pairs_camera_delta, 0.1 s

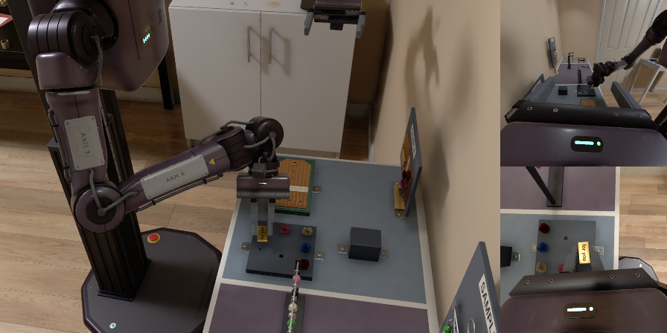R 27 135 1099, -1 98 18, -100 -2 4, 21. L 194 -320 1198, -24 70 -67, -97 -12 23, 110. Camera 893, -2 -74 -67

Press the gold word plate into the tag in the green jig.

R: position x=+8 y=-13 z=+11 rotation rx=-0.4 ry=-11.6 rz=-11.0 grip=-21 | L: position x=+0 y=+0 z=+0 rotation rx=+0.0 ry=+0.0 rz=-0.1
